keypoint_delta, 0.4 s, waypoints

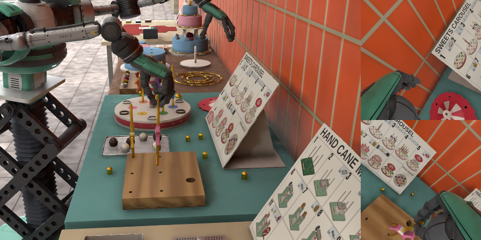R -64 361 1056, 0 100 0, 99 0 14, 1, tips 15 41 123, 21 56 126, 7 58 126, -10 40 66, -22 39 59. L 141 313 1693, 0 100 0, -92 -1 39, 96, tips 15 12 123, 21 -106 124, 4 -106 125, -13 -107 122, -28 -104 102. Base. Camera 573, 0 37 93, 100 1 0

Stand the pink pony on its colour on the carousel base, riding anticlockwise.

R491461535504501500495501499t501505498i500497499m500498499r500500500l500500500 L500500500
